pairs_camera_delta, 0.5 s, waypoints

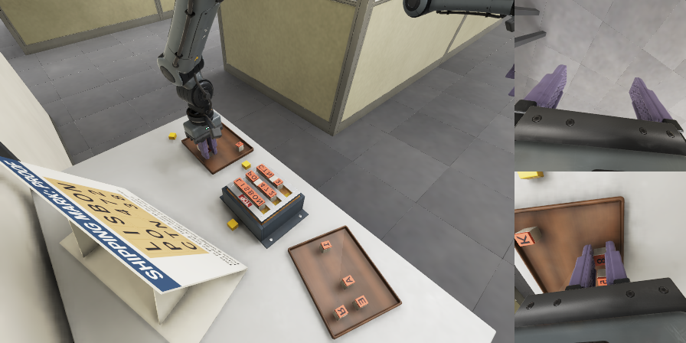R -148 -61 775, 2 67 75, -72 53 -45, 19. L 671 -230 653, 2 67 74, 50 -65 57, 94. Camera 561, -2 -67 -74

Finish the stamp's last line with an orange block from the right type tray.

R: position x=+20 y=-18 z=-50 rotation rx=+0.0 ry=+0.4 rz=+0.4 grip=-10 | L: position x=+0 y=+0 z=+0
